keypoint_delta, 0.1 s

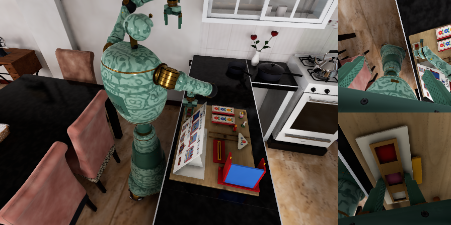R 158 1036 1114, -5 97 -24, 98 0 -20, 36. L 24 417 1342, 3 100 3, 75 0 -66, 110. Base. Camera 1071, 0 68 74, 100 1 0

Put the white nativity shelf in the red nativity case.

R500499500508501499493501502 L500500500 B500500500
